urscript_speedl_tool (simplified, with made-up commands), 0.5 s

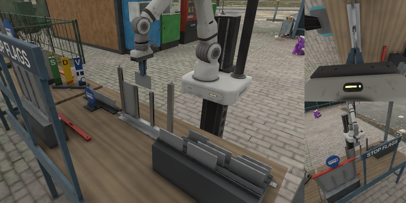R -55 339 921, 0 100 0, -68 0 -73, 5. Base. Camera 1415, -1 48 88, 100 3 0

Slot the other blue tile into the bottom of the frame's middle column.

speedl(in_tool([0.000, 0.000, 0.036, -0.02, 0.01, 0.00]), a=5)
rq_move(255)
set_base([0.000, 0.000, 0.000])
